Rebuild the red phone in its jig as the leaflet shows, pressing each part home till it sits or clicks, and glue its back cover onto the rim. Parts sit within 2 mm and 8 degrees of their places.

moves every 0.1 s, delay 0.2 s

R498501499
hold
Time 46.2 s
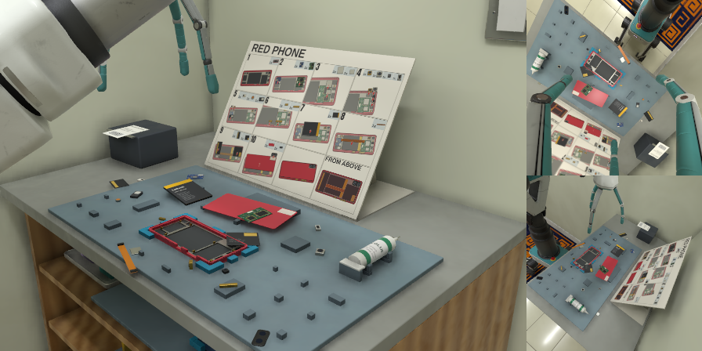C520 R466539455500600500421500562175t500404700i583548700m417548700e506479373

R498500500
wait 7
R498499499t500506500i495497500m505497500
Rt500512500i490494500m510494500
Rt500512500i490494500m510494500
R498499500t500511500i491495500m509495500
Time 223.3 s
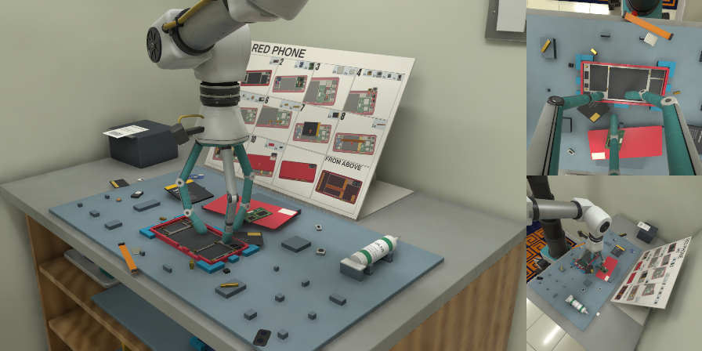C520 R486597445498600495467504594048t500470699i526515699m473515700e513489367

hold
hold
Rt500492503
hold
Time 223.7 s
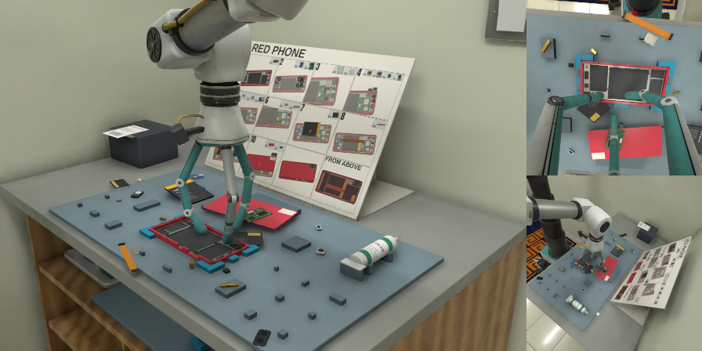C520 R486597445498600495467504594048t500470699i526515699m473515700e513489367

hold
hold
hold
hold
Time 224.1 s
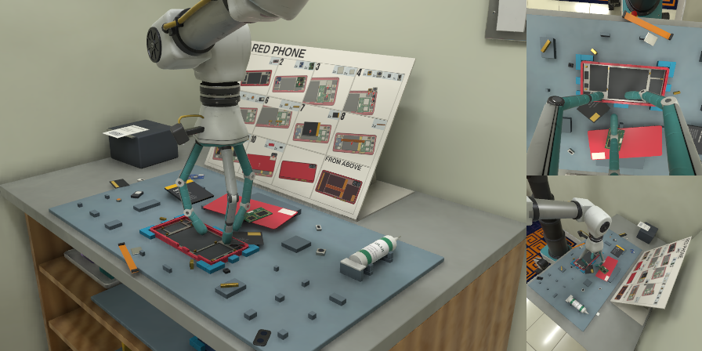C520 R486597445498600495467504594048t500470699i526515699m473515700e513489367

hold
hold
hold
hold
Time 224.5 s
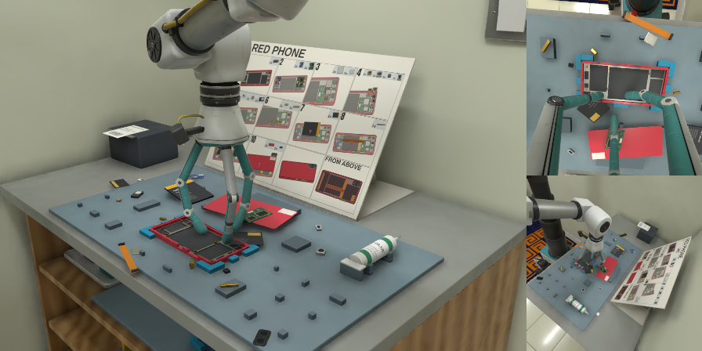C520 R486597445498600495467504594048t500470699i526515699m473515700e513489367

hold
hold
hold
Rt500493503
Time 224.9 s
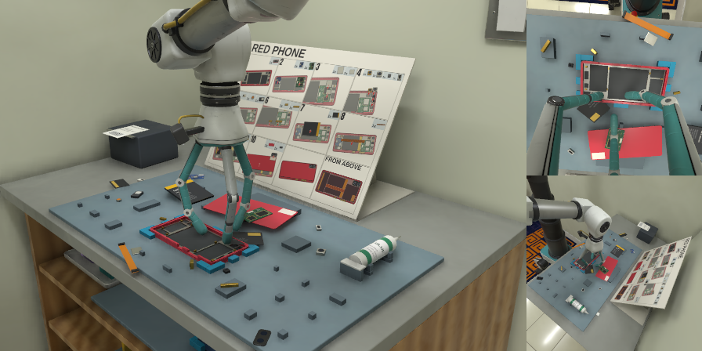C520 R486597445498600495467504594048t500470699i526515699m473515700e513489367

hold
hold
hold
hold
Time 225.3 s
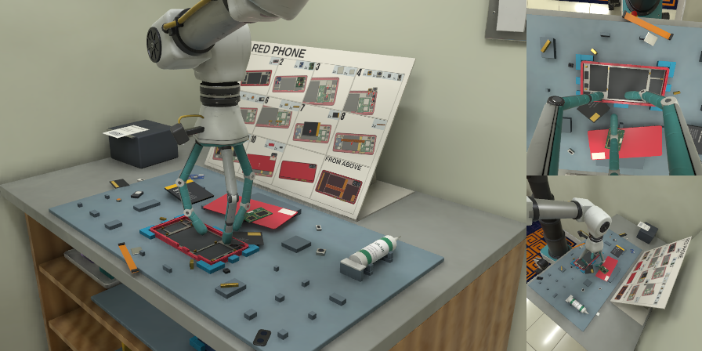C520 R486597445498600495467504594048t500470699i526515699m473515700e513489367

hold
hold
hold
hold
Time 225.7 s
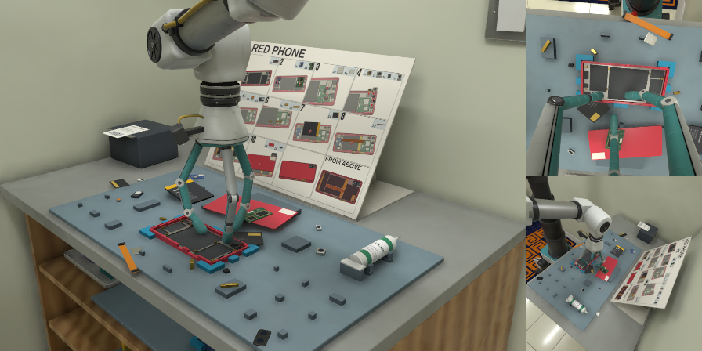C520 R486597445498600495467504594048t500470699i526515699m473515700e513489367

hold
hold
hold
hold
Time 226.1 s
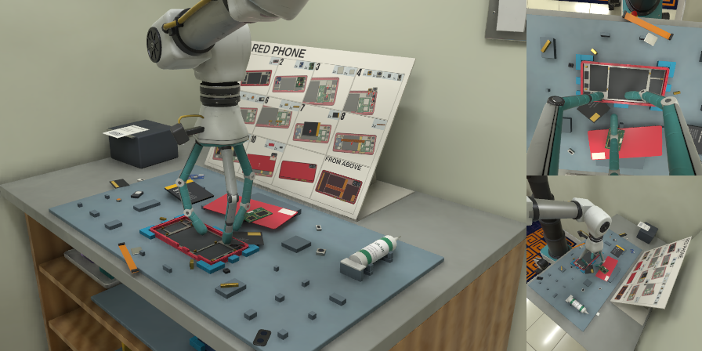C520 R486597445498600495467504594048t500470699i526515699m473515700e513489367

hold
hold
hold
hold
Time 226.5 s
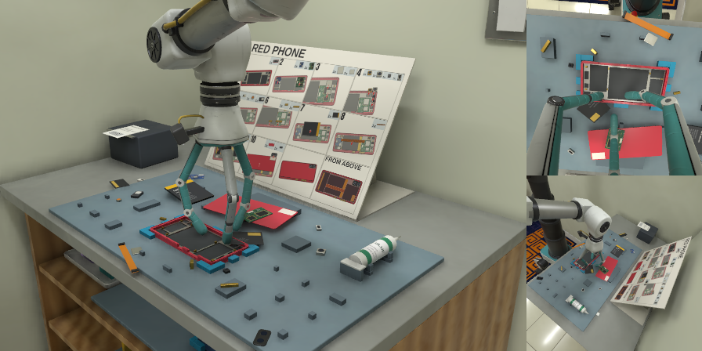C520 R486597445498600495467504594048t500470699i526515699m473515700e513489367

hold
hold
hold
hold
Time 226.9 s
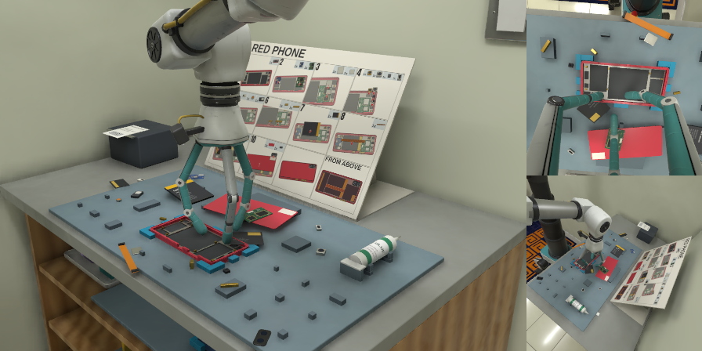C520 R486597445498600495467504594048t500470699i526515699m473515700e513489367

Rt500492503
hold
hold
hold
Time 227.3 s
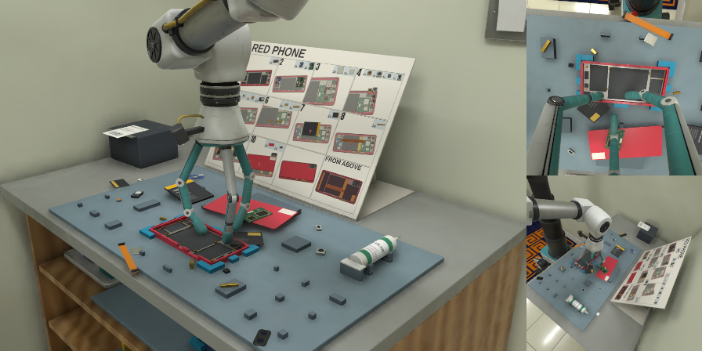C520 R486597445498600495467504594048t500470699i526515699m473515700e513489367

hold
hold
hold
hold
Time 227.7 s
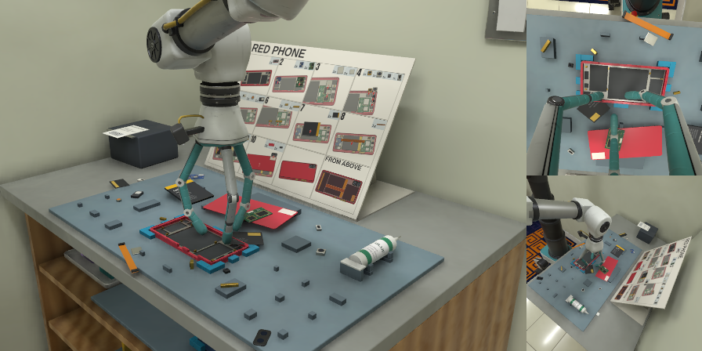C520 R486597445498600495467504594048t500470699i526515699m473515700e513489367

hold
hold
hold
hold
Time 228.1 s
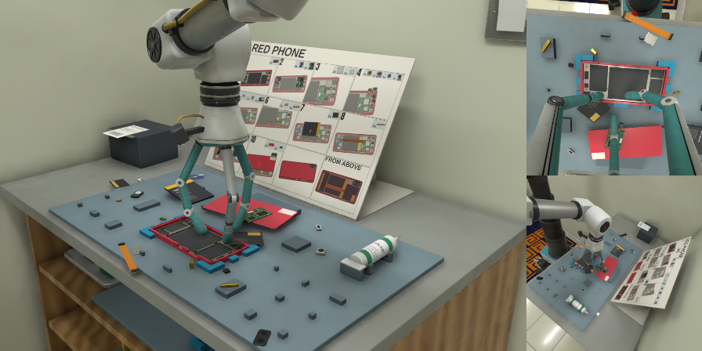C520 R486597445498600495467504594048t500470699i526515699m473515700e513489367

hold
Rt500493503
hold
hold
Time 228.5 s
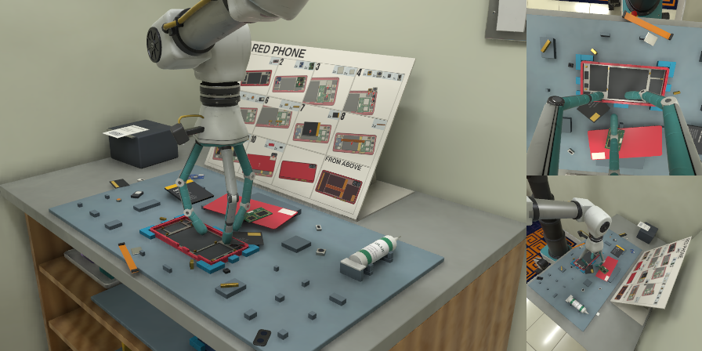C520 R486597445498600495467504594048t500470699i526515699m473515700e513489367

hold
hold
hold
hold
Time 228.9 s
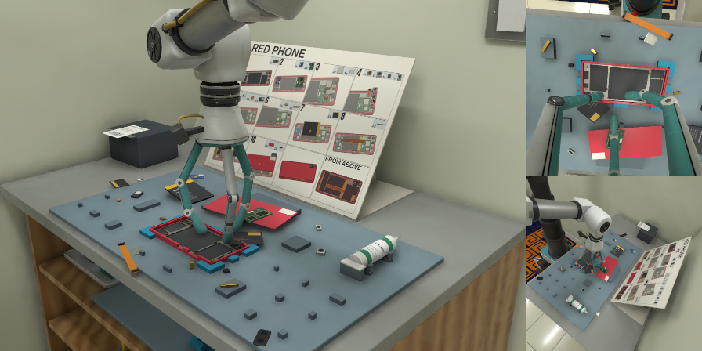C520 R486597445498600495467504594048t500470699i526515699m473515700e513489367

hold
hold
hold
hold
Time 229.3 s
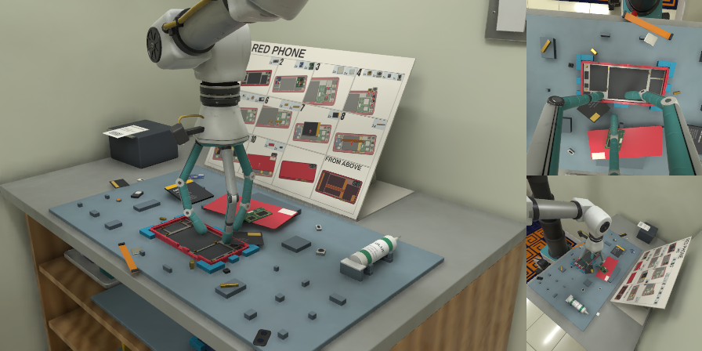C520 R486597445498600495467504594048t500470699i526515699m473515700e513489367

hold
hold
hold
hold
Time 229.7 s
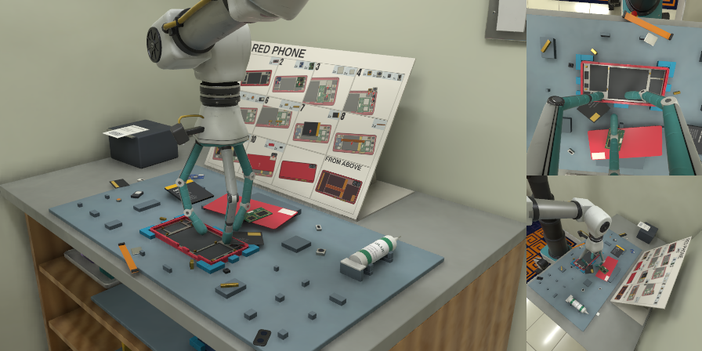C520 R486597445498600495467504594048t500470699i526515699m473515700e513489367

hold
hold
hold
hold
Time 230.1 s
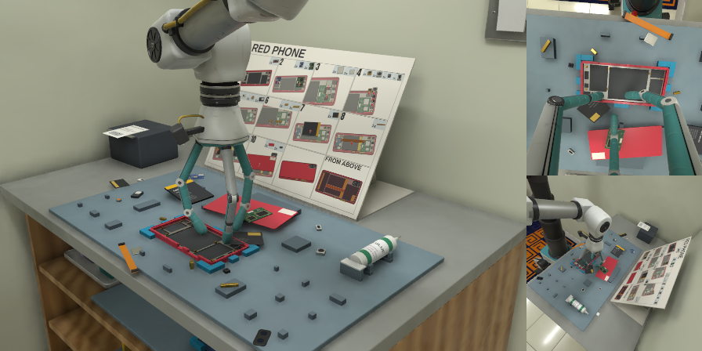C520 R486597445498600495467504594048t500470699i526515699m473515700e513489367

hold
hold
hold
hold
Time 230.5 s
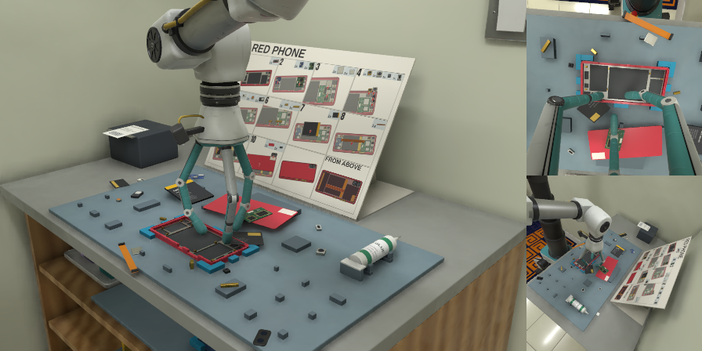C520 R486597445498600495467504594048t500470699i526515699m473515700e513489367

hold
Rt500492503
hold
hold
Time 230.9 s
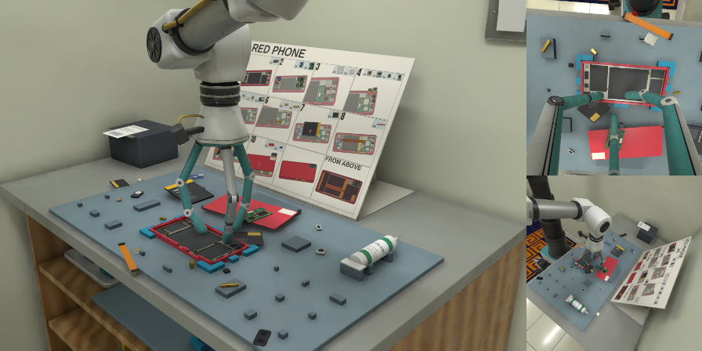C520 R486597445498600495467504594048t500470699i526515699m473515700e513489367

hold
hold
hold
hold
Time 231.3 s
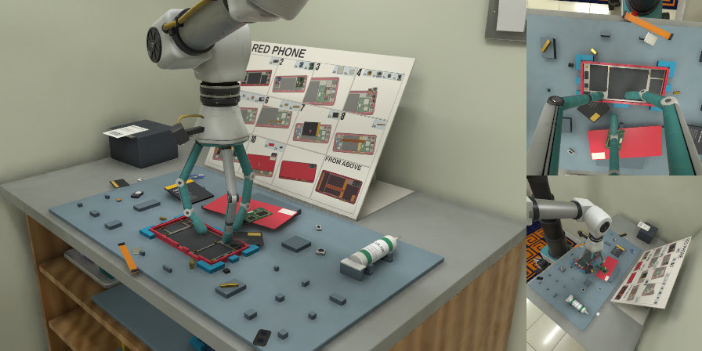C520 R486597445498600495467504594048t500470699i526515699m473515700e513489367

hold
hold
hold
hold
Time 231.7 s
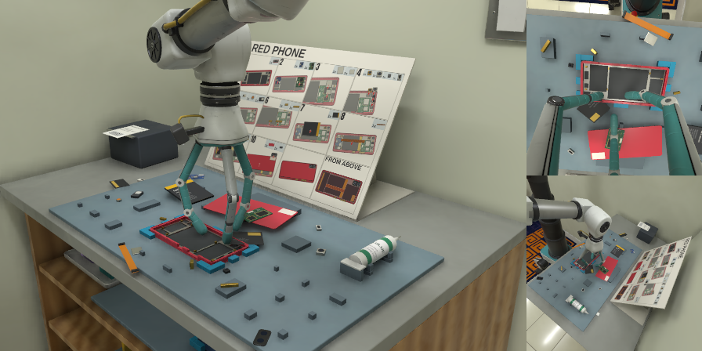C520 R486597445498600495467504594048t500470699i526515699m473515700e513489367

hold
hold
Rt500493503
hold
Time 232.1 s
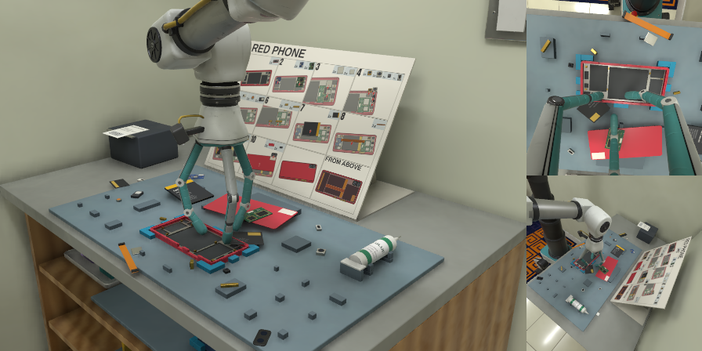C520 R486597445498600495467504594048t500470699i526515699m473515700e513489367

hold
hold
hold
hold
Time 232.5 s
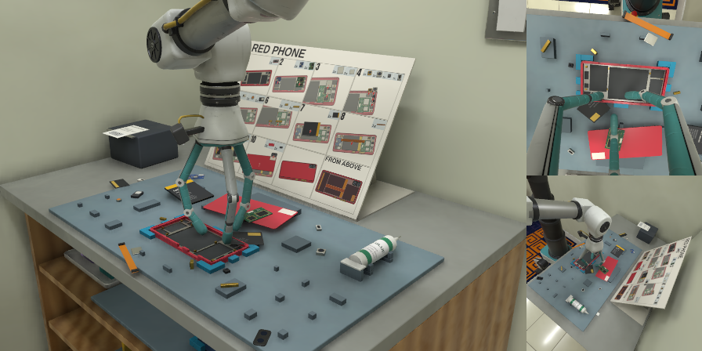C520 R486597445498600495467504594048t500470699i526515699m473515700e513489367

hold
hold
hold
hold
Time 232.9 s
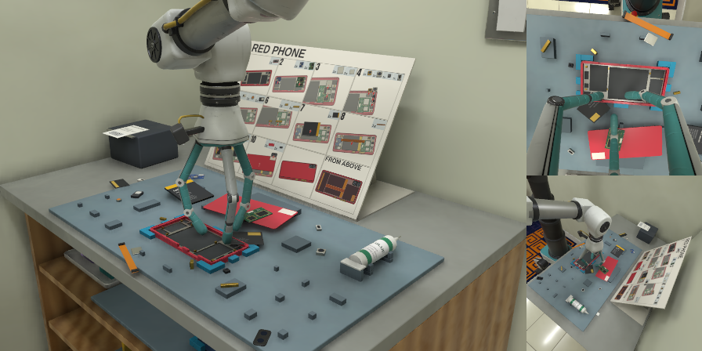C520 R486597445498600495467504594048t500470699i526515699m473515700e513489367

hold
hold
hold
hold
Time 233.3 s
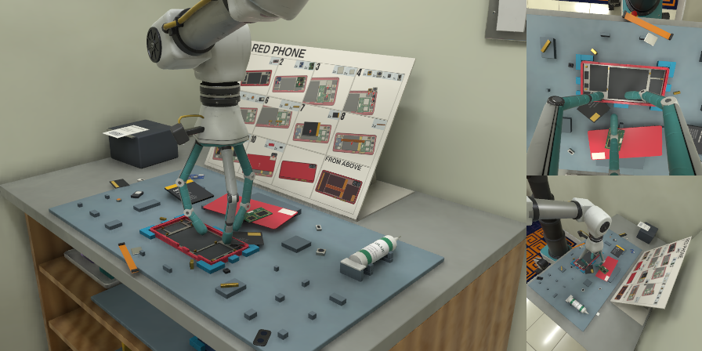C520 R486597445498600495467504594048t500470699i526515699m473515700e513489367

hold
hold
hold
hold
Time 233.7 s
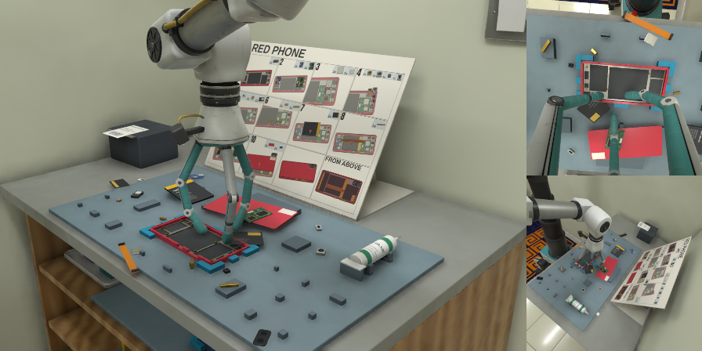C520 R486597445498600495467504594048t500470699i526515699m473515700e513489367

hold
hold
hold
hold
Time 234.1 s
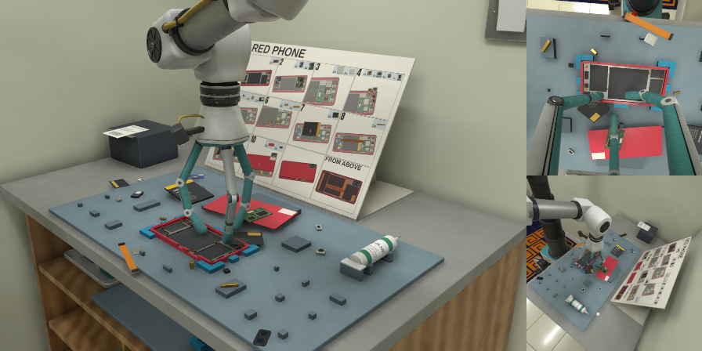C520 R486597445498600495467504594048t500470699i526515699m473515700e513489367

hold
hold
Rt500492503
hold
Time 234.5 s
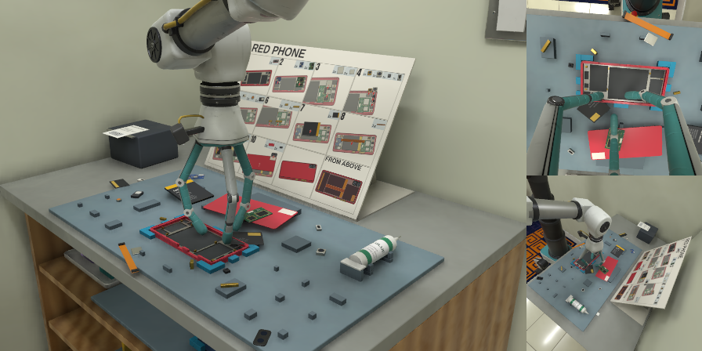C520 R486597445498600495467504594048t500470699i526515699m473515700e513489367

hold
hold
hold
hold
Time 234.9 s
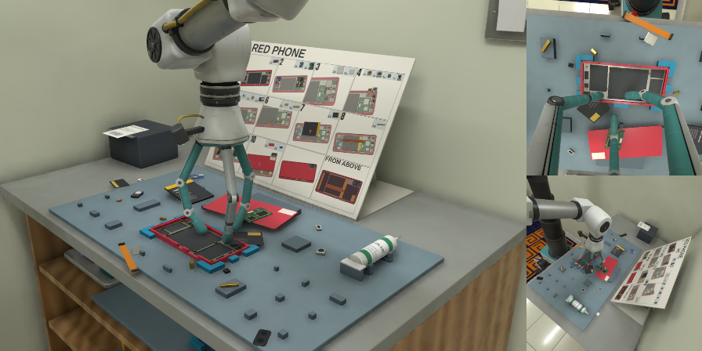C520 R486597445498600495467504594048t500470699i526515699m473515700e513489367

hold
hold
hold
hold
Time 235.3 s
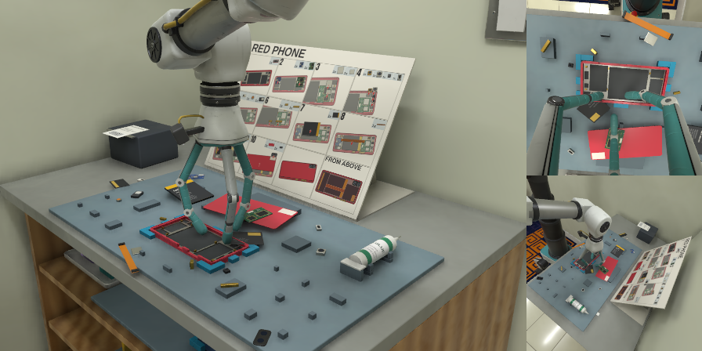C520 R486597445498600495467504594048t500470699i526515699m473515700e513489367

hold
hold
Rt500493503
hold
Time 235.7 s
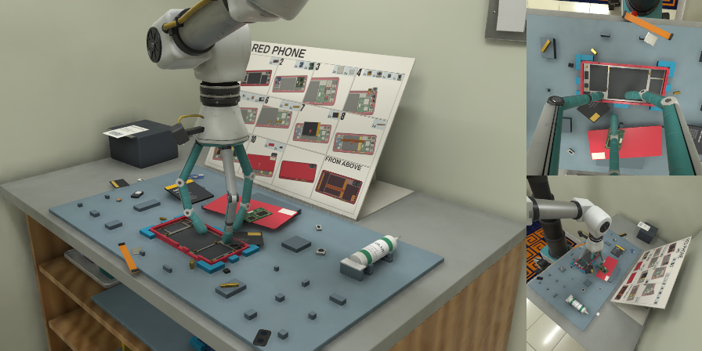C520 R486597445498600495467504594048t500470699i526515699m473515700e513489367

hold
hold
hold
hold
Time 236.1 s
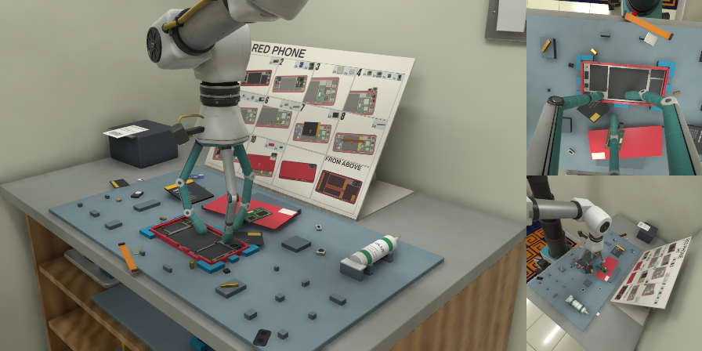C520 R486597445498600495467504594048t500470699i526515699m473515700e513489367

hold
hold
hold
hold
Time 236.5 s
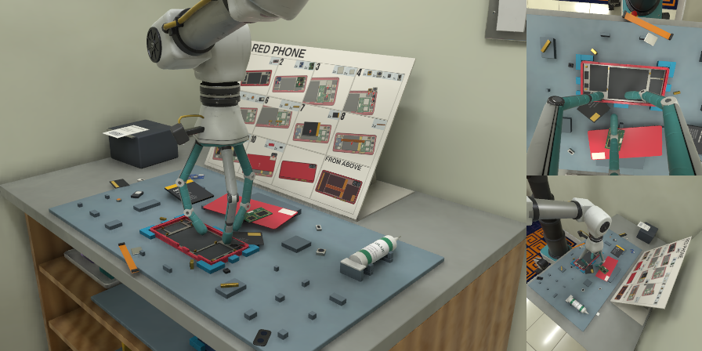C520 R486597445498600495467504594048t500470699i526515699m473515700e513489367

hold
hold
hold
hold
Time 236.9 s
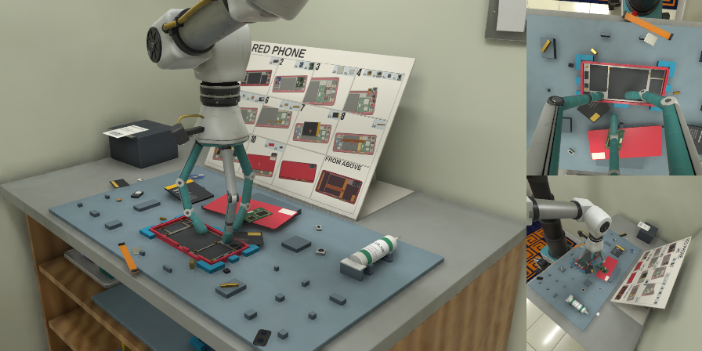C520 R486597445498600495467504594048t500470699i526515699m473515700e513489367

hold
hold
hold
hold
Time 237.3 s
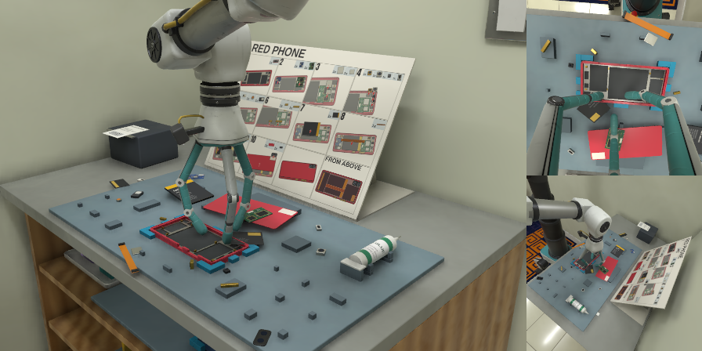C520 R486597445498600495467504594048t500470699i526515699m473515700e513489367

hold
hold
hold
hold
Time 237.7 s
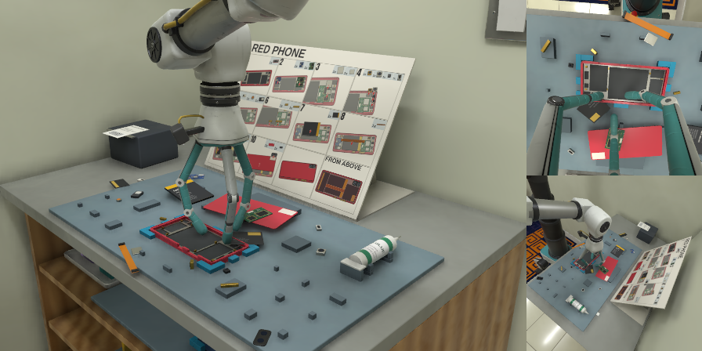C520 R486597445498600495467504594048t500470699i526515699m473515700e513489367

hold
hold
hold
Rt500492503
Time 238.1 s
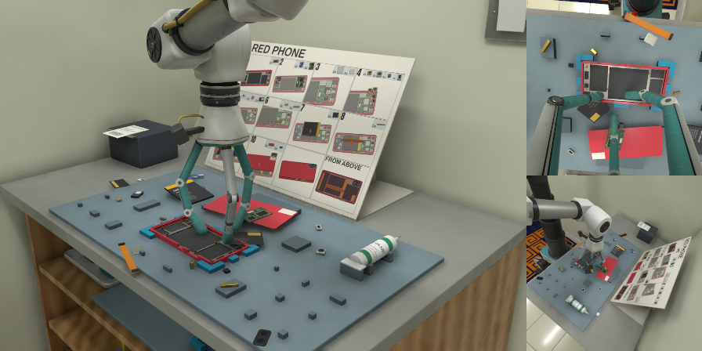C520 R486597445498600495467504594048t500470699i526515699m473515700e513489367

hold
hold
hold
hold
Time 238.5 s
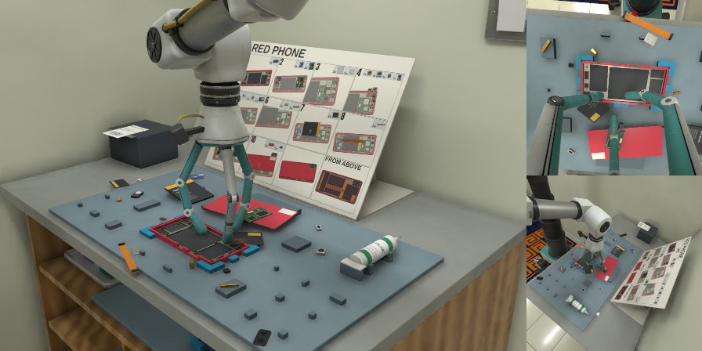C520 R486597445498600495467504594048t500470699i526515699m473515700e513489367

hold
hold
hold
hold
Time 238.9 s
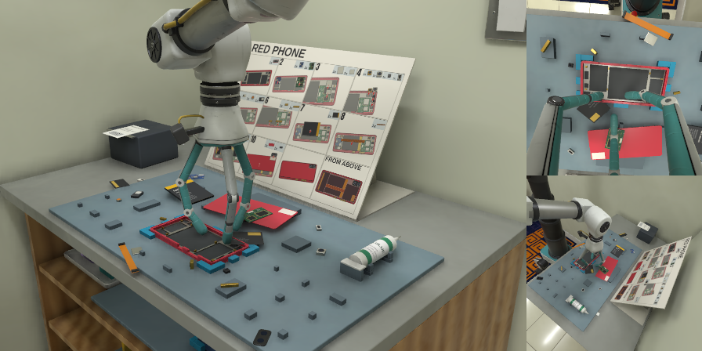C520 R486597445498600495467504594048t500470699i526515699m473515700e513489367

hold
hold
hold
Rt500493503
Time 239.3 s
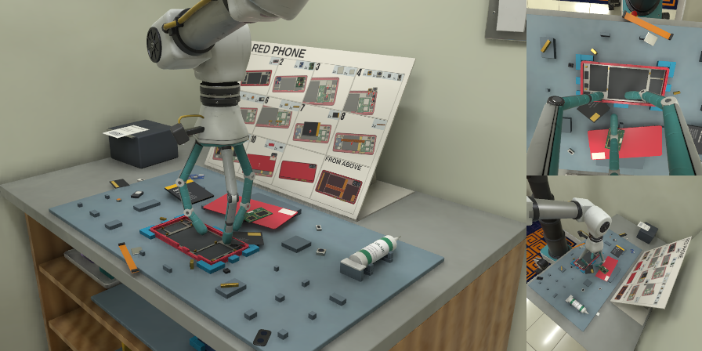C520 R486597445498600495467504594048t500470699i526515699m473515700e513489367

hold
hold
hold
hold
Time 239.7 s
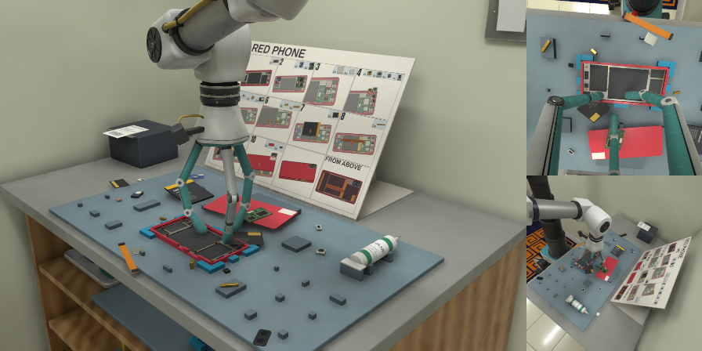C520 R486597445498600495467504594048t500470699i526515699m473515700e513489367

hold
hold
hold
hold
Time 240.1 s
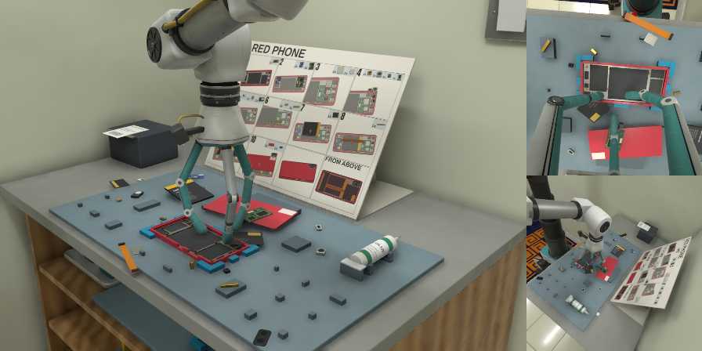C520 R486597445498600495467504594048t500470699i526515699m473515700e513489367

hold
hold
hold
hold
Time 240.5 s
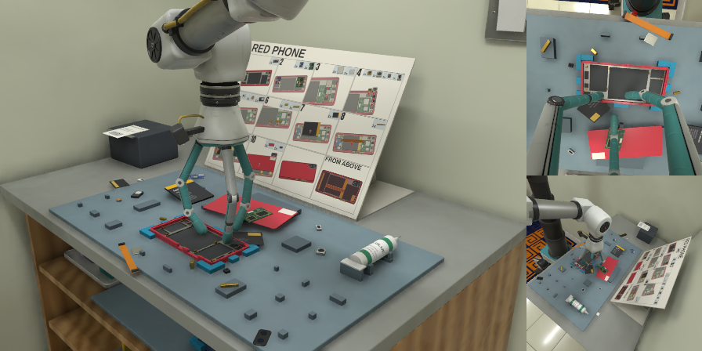C520 R486597445498600495467504594048t500470699i526515699m473515700e513489367

hold
hold
hold
hold
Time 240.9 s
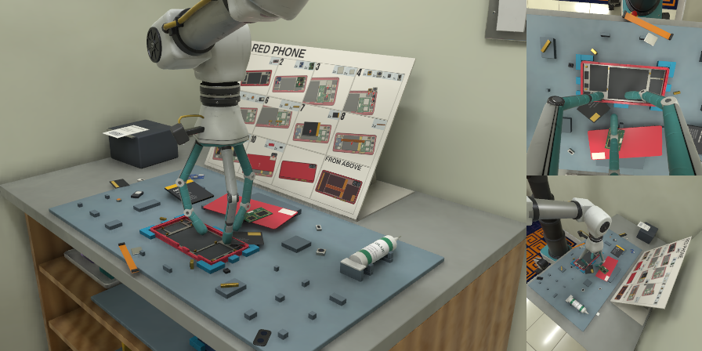C520 R486597445498600495467504594048t500470699i526515699m473515700e513489367

hold
hold
hold
hold
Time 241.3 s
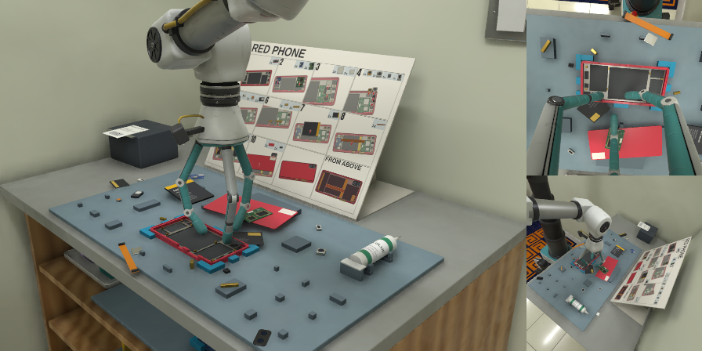C520 R486597445498600495467504594048t500470699i526515699m473515700e513489367

hold
hold
hold
hold
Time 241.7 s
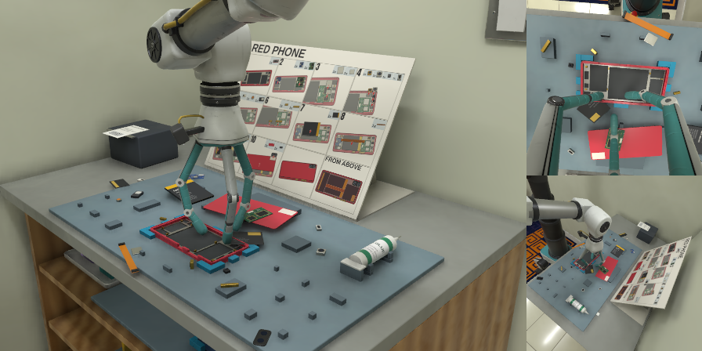C520 R486597445498600495467504594048t500470699i526515699m473515700e513489367

hold
hold
hold
Rt500492503
